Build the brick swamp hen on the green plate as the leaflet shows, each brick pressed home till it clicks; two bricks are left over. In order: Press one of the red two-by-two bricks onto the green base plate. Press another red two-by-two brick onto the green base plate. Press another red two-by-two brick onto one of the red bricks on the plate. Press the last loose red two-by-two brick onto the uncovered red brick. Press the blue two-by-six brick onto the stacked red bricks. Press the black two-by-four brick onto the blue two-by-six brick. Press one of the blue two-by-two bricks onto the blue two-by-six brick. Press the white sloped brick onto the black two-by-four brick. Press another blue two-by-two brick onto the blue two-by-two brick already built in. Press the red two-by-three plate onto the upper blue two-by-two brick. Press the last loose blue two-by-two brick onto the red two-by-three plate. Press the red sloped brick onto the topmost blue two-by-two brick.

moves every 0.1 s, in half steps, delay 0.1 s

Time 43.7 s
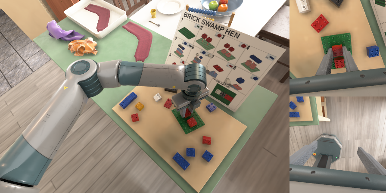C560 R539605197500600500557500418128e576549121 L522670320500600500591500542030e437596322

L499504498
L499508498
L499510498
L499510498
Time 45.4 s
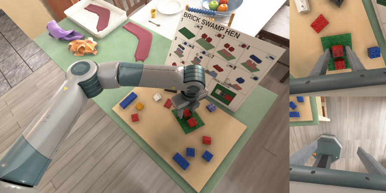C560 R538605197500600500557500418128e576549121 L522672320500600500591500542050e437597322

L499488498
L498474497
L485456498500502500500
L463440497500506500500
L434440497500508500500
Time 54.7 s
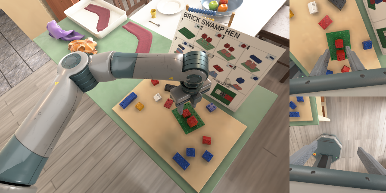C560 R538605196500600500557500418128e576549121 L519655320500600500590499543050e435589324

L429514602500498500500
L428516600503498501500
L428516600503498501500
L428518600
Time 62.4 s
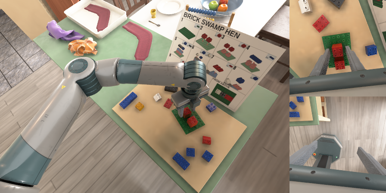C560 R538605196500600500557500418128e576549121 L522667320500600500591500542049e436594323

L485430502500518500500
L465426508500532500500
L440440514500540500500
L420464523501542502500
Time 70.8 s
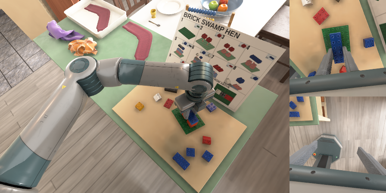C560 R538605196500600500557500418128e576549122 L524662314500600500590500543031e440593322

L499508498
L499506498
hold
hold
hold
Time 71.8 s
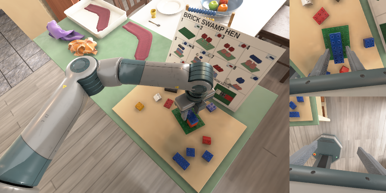C560 R539605197500600500557500418128e576549121 L524663314500600500590500543050e439593322

L498492497
L499480498
L498466501500498500500
L493446511500488500500
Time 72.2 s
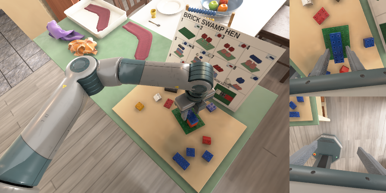C560 R538604196500600500557500418128e576549121 L524662314500600500590500543050e439592322

L487436527500476500500
L478444552500464500500
L468466573500458500500
L462492586500456500500
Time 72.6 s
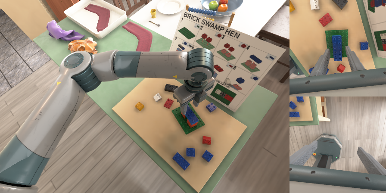C560 R539604196500600500557500418128e576549121 L522652319500600500584500554050e437588323

L462512590500456500500
L461526588500456500500
L465534586503458501500
L464540582503458501500
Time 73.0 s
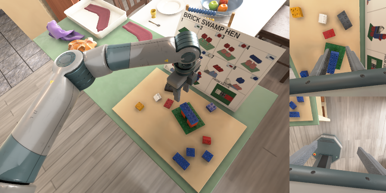C560 R538605197500600500557500418128e576549121 L516653335500600499566500575050e431588325

L467544578503458501500
L470544569502462499500
L476542555502466499500
L481534538502476499500
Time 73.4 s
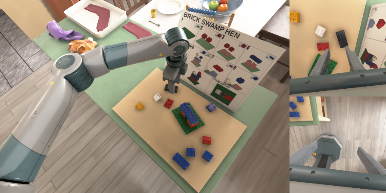C560 R538605197500600500557500418128e576549121 L510661350500600500544500590050e428592325

L491526523502482499500
L494514509
hold
L499498498
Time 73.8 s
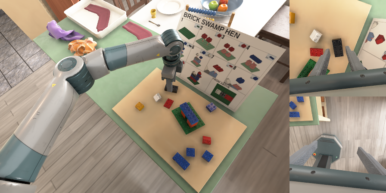C560 R538605197500600500557500418128e576549121 L508667355500600500533500595050e428594325

hold
hold
L501506497
L501516497
L499524498
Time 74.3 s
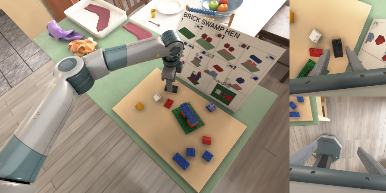C560 R538605197500600500557500418128e576549121 L508668355500600500532500595050e428594325

L499528498
L498524497
L500516496
L501506497500500500500
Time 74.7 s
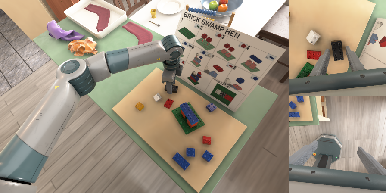C560 R538605197500600500557500418128e576549121 L508673355500600500533500595050e428597325

hold
hold
L499498498500500500460
L499498498500500500460
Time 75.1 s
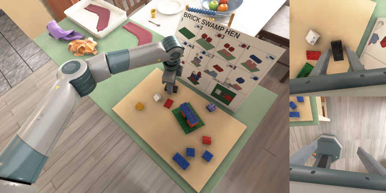C560 R538605197500600500557500418128e576549121 L508673355500600500533500595050e429597324

L498498497500500500460
L498496497500500500490
L498496497500500500490
L499496498500500500490
hold
L501498497
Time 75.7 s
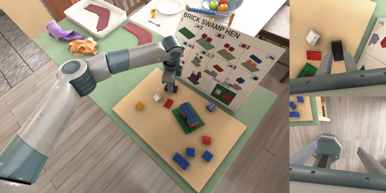C560 R538605197500600500557500418128e576549121 L508673355500600500533500595030e428597325

hold
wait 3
L499480498
L500462496
L505436482500510500500
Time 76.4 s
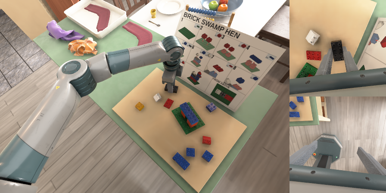C560 R538605197500600500557500418128e576549121 L508673355500600500533500595030e429597325

L511422465500522500500e504458502
L520418445500534500500e510460501
L526424429500540500500
L532438413498544501500
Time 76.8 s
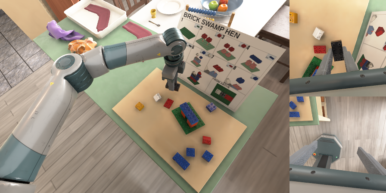C560 R538605197500600500557500418128e576549121 L510661351500600500543499590030e428591325

L535448406498544501500
L538456403500544500500
L537462401500544500500
L537474398500544500500
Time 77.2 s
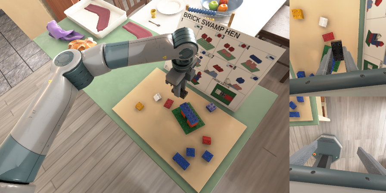C560 R538605197500600500557500418128e576549121 L516651335500600500566500575030e431587325

L538490400498544501500
L532512413498540501500
L525530432498534501500
L514538458500526500500
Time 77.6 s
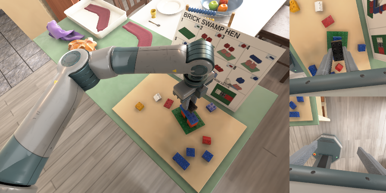C560 R538605196500600500557500418128e576549121 L523649317500600500584500554030e438586323

L506532480500518500500
L500518493
L498506497499504498500
L499500498
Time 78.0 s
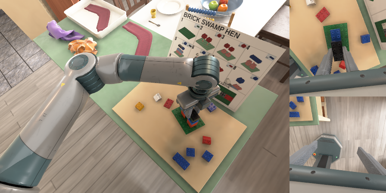C560 R538605196500600500557500418128e576549121 L525655312500600500590500543030e441589322

hold
hold
L497502499
L497504499
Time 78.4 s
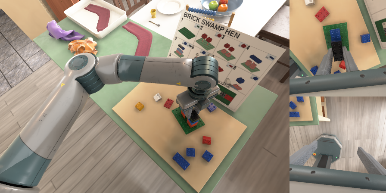C560 R538605196500600500557500418128e576549121 L525655312500600500591500542030e440590322

L497506499
L497506499
L497506499
L499508498
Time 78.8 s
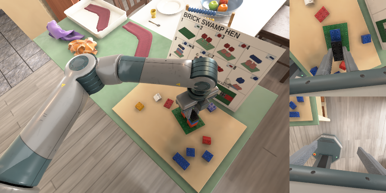C560 R538605196500600500557500418128e576549121 L525657312500600500591500542030e440590322

L499510498
L499512498
L499516498
L499520498
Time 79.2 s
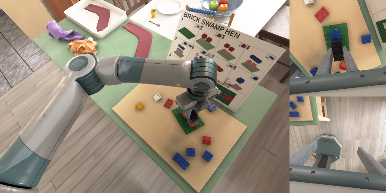C560 R538604196500600500557500418128e576549121 L525657312500600500591499542030e440591322

L499524498
L499526498
L499514498
L499508498
L499506498
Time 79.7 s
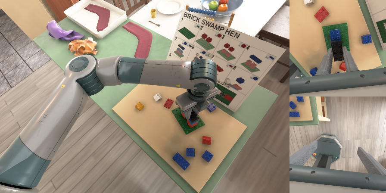C560 R538604196500600500557500418128e576549122 L525658312500600500591500542031e440591322

hold
hold
L499502498
L499500498500500500514
hold
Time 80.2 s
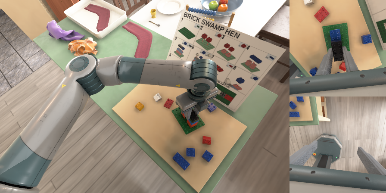C560 R538605196500600500557500418128e576549121 L525658312500600500591500542030e440591322

hold
hold
L496494498
L497482499
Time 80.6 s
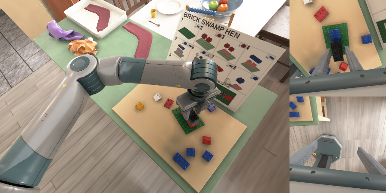C560 R539605196500600500557500418128e576549121 L525658312500600500591500542044e440591322

L500468500
L509442504500498500500
L521424508500496500500e528458492
L548434524500494500500
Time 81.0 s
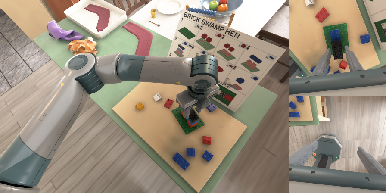C560 R538604197500600500557500418128e576549121 L525653313500600500590500543044e441589322

L574460538501494502500
L592498548501494502500
L595528549502494499500
L580560544502494499500
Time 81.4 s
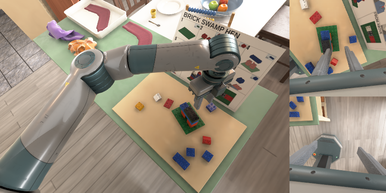C560 R538605196500600500557500418128e576549121 L537645319499600499589501546044e453583317

L562580534502494499500
L537586521503494498500
L519582512
L506562506503496498500
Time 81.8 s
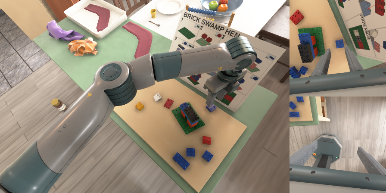C560 R539605196500600500557500418128e576549121 L550657326499600499587501549044e466589309

L500544500
L497522499
hold
hold
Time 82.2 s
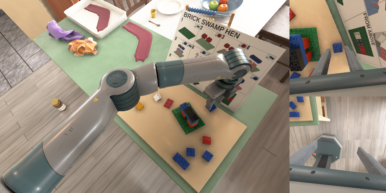C560 R538605196500600500557500418128e576549121 L551667326500600500586500551044e467594308

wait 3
L497498499
hold
hold
L497498499
hold
hold
L499506498
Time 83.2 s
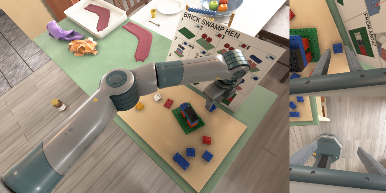C560 R539605196500600500557500418128e576549121 L551667326500600500586500551044e467594308

L499516498
L499524498500502500500
L497528499
L496524498
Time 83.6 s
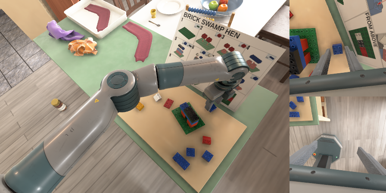C560 R539605196500600500557500418128e576549121 L551669327500600500586500551044e467595308

L496518498
hold
hold
L499498498
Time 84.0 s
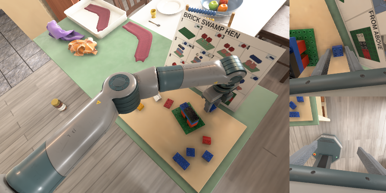C560 R539605196500600500557500418128e576549121 L551673327500600500586500550044e468598307

L499498498500500500460
L499498498500500500460
L497498499500500500469
hold
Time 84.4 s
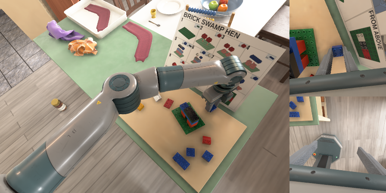C560 R539605196500600500557500418128e576549121 L551673327500600500586500550031e468598307

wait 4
L499482498
L496462498
L488430496
L473408496500504500500
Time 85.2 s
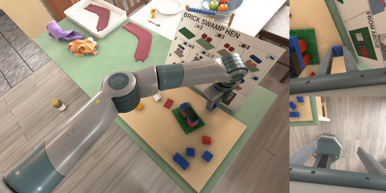C560 R539605196500600500557500418128e576549121 L551670327500600500586500550031e467596308

L448400493500506500500
L421406491498508501500
L399422490498508501500
L387440489498508501500
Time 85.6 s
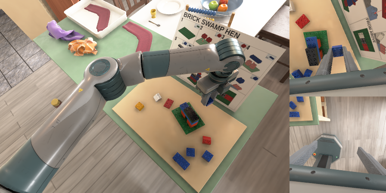C560 R539605196500600500557500418128e576549121 L541653326500600501588499547031e458588314

L391466489498506501500
L405490489497506502500
L435510491
L465522494
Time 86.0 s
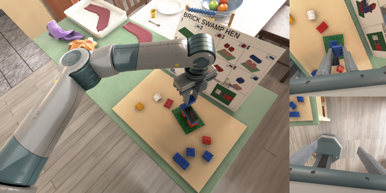C560 R538604196500600500557500418128e576549121 L523647324501600501590499543031e439585323

L485518495498502501500
hold
hold
L499498498
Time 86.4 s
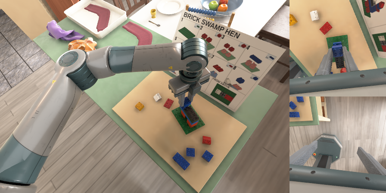C560 R539605197500600500557500418128e576549121 L520650324500600500591500542031e434587324

hold
L499500498
L497506499
L497512499
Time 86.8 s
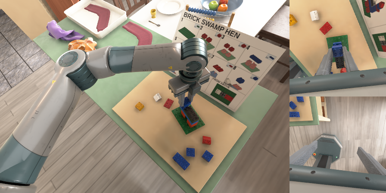C560 R538605197500600500557500418128e576549121 L520650324500600500591500542031e434587324

L497518499
L499522498
L501520497
L500516496
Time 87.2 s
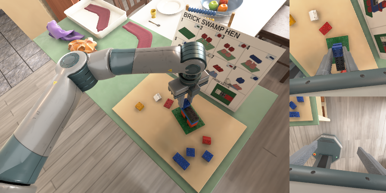C560 R538605197500600500557500418128e576549121 L520654324500600499591500542031e434589324

L500510496
L498506497
L499506498
L499508498
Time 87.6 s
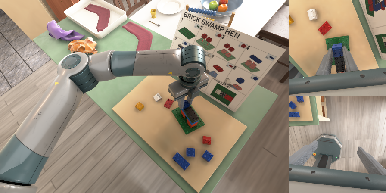C560 R538605196500600500557500418128e576549121 L520656323500600500591500542031e434590324

L499510498
L499512498
L499516498
L499518498
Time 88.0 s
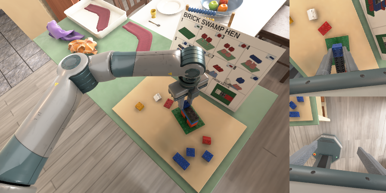C560 R538604196500600500557500418128e576549121 L520657323500600500591500542031e434590324

L499508498
L499500498
L499500498500500500500
hold
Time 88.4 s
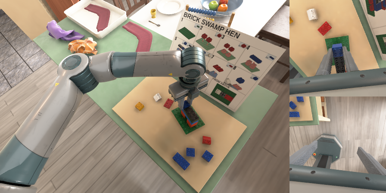C560 R538605196500600500557500418128e576549121 L520657323500600500591500542031e435591324

hold
hold
L499500498500500500519
hold
L499498498
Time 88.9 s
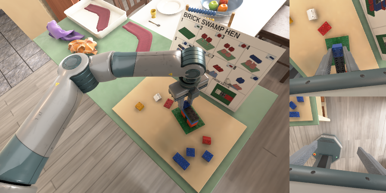C560 R538605196500600500557500418128e576549121 L520658324500600500591500542048e434591324

hold
L498488497
L498472497
L496460500500492500500
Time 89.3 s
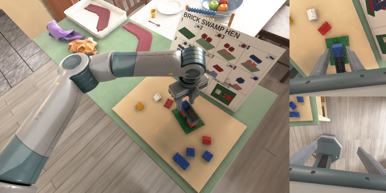C560 R538605197500600500557500418128e576549121 L520657323500600500591500542050e434590324

L489456505500480500500
L480464510500468500500
L472476515500460500500
L468490520500456500500e475492506
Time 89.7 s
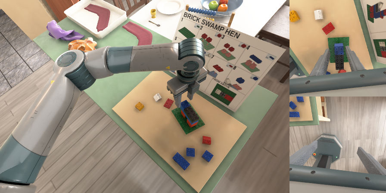C560 R538605196500600500557500418128e576549121 L518650325500600500584500554050e433588324

L466500521500454500500
L466506521500454500500
L465512520500454500500
L466514521500454500500
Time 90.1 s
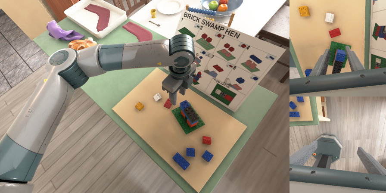C560 R538605197500600500557500418128e576549121 L512651329500600500565500576050e427587326

L467516519500454500500
L468518520501456502500
L467518519501456502500
L468518520500456500500
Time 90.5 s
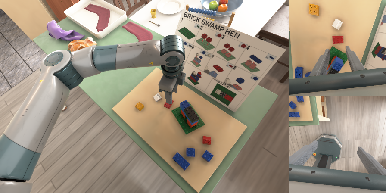C560 R538605197500600500557500418128e576549121 L506654333500600500541500591050e421588326

L466518521500454500500
L467518519500454500500
L467518519502454499500
L469518518502456499500
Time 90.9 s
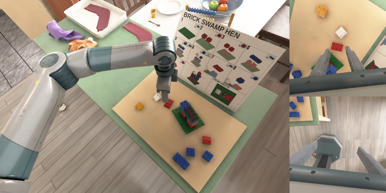C560 R538605197500600500557500418128e576549121 L500658337500600500513500599050e416590327

L469518518500456500500
L467520519500454500500
L470522519500454500500
L473522517500458500500
